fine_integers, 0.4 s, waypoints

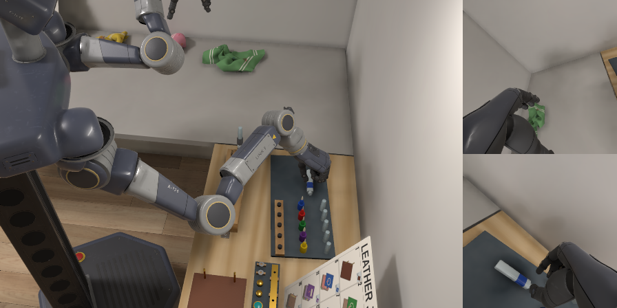R 653 -231 65, -3 -6 -100, 87 -49 0, 10, tips 15 29 124, 15 64 125, 6 44 75, -10 40 66, -21 39 59. L 478 263 381, 0 0 -100, -100 0 0, 96, tips 15 12 123, 21 -106 124, 4 -106 125, -13 -107 122, -28 -104 102. Base. Camera 97 -908 1041, 28 63 -72, 91 -40 0
65324,-23107,6531,26824,15661,-906,957,1512,2945,12415,1548,6442,12524,621,4361,7464,-986,4028,6589,-2106,3873,5917,47759,26275,38138,22208,-22219,-8,9600,1509,1202,12308,2107,-10567,12423,400,-10621,12530,-1251,-10690,12154,-2812,-10438,10221,0,0,0

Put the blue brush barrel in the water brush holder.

65305,-23372,2232,26710,15759,-1024,958,1505,2962,12409,1533,6483,12525,604,4344,7439,-992,4047,6497,-2078,3861,5914,47753,26279,38142,22204,-22216,-18,9600,1509,1202,12308,2107,-10567,12423,400,-10621,12530,-1251,-10690,12154,-2812,-10438,10221,7,3,0
